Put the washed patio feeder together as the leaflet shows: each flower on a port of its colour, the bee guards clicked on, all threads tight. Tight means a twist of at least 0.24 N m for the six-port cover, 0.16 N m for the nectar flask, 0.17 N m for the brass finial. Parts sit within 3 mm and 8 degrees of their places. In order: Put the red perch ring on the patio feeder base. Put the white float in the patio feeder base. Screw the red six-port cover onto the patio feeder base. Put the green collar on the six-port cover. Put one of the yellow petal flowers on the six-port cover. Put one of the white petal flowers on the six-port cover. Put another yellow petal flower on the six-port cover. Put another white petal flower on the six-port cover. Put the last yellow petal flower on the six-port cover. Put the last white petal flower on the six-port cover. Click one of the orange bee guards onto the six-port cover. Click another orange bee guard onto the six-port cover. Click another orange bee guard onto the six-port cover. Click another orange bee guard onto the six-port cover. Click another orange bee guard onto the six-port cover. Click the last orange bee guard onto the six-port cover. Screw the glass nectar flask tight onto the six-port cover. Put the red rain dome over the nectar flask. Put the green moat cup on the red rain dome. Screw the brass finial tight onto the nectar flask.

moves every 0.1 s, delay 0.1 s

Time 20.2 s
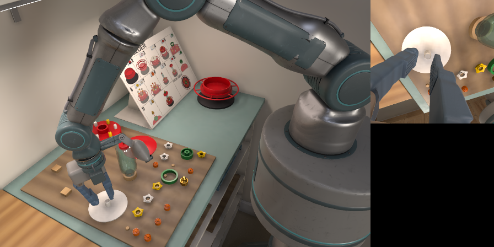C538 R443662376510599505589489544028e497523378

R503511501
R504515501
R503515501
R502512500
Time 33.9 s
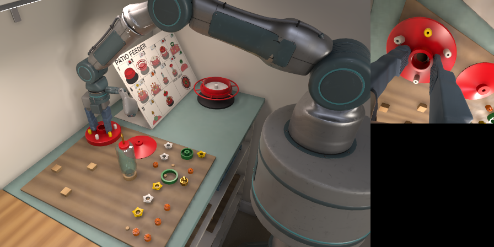C538 R424666456501600500597499477041e495545425

R509474497500499501500
R524468492500498500500
R540468488500496499500
R552471484499494499500
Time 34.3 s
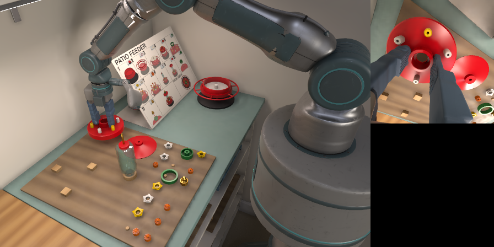C538 R431656454499600500598501479041e499534424

R559475486499494499500
R562477491500494499500
R563480502500494498500
R562484513499495498500
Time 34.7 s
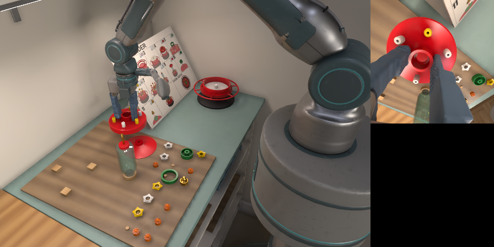C538 R455646449499600501599501488041e511512421

R559489525499496499500
R556492534500496499500
R553495540500497499500
R550497543500497499500
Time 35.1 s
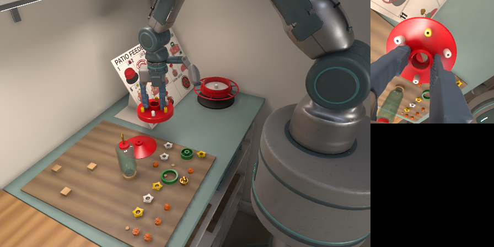C538 R476642459500600500600500494041e525502426

R547499546
R547499546501498499500
R547499546501497499500
R547498546
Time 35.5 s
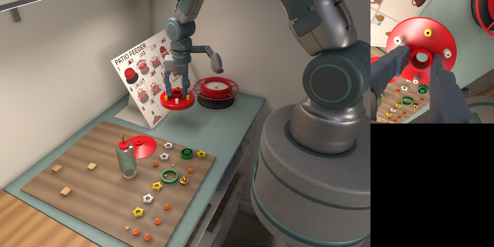C538 R498642480501600499600499498041e535500437

R546498547501498499500
R546499547501498499500
R546499547501498500500
R547499546501498500500
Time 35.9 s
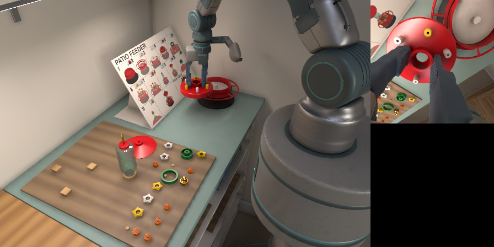C538 R517641499501600499600499501041e546502447

R545499544501498499500
R540499540501498499500
R531500531501498499500
R521502520
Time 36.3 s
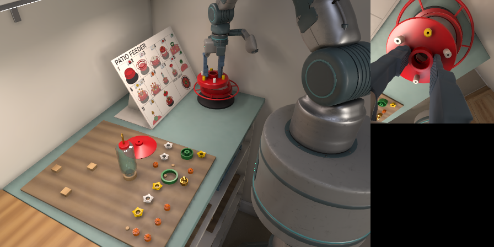C538 R535642517501600500600499504041e557505457

R511503510
R504502503
hold
hold
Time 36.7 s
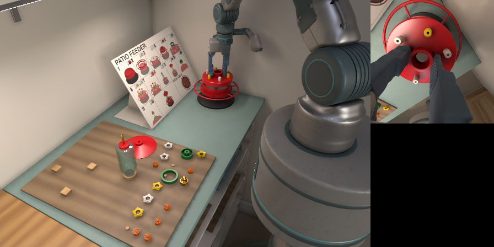C538 R539643522502600500600498505041e559508460

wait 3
R500498498
hold
hold
R500498498
hold
R500499499
R499504499
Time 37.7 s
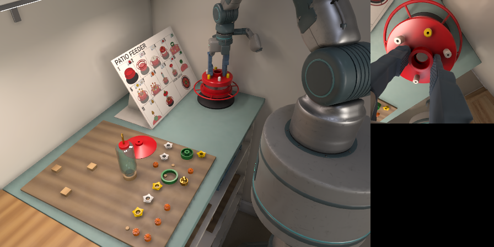C538 R539643521502600500600498505041e559508460

R499510499
R499510498
R500507498
R501504498
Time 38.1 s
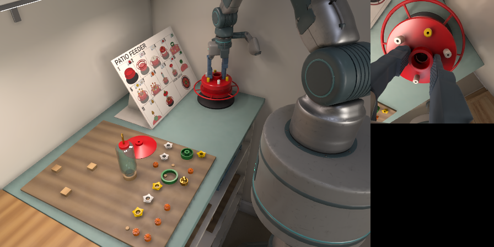C538 R538647521502600500600498505041e558510462

R501505499
R500507499
R500508498
R500505498
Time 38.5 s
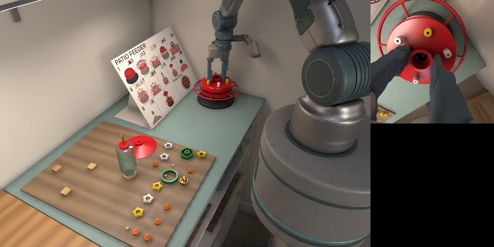C538 R538650522502600500600498505041e558512463

R500501498500500500500
R500500498
hold
R500500497500502499500
R499499495500515499500
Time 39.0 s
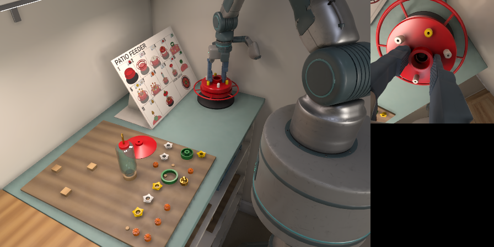C538 R538651522501600500600499505041e558513463

R499498493500531499500
R497498491500544499500
R496498490500551499500
R494498491500554499500
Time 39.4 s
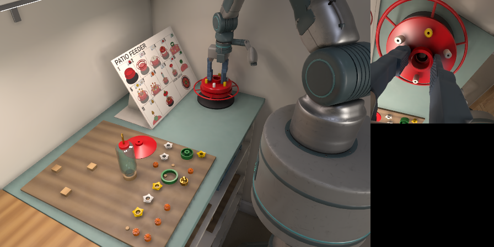C538 R538651519501600500590499457041e558512463

R492498492499555499500
R491498493499555499500
R490498495499555500500
R490499497499555500500
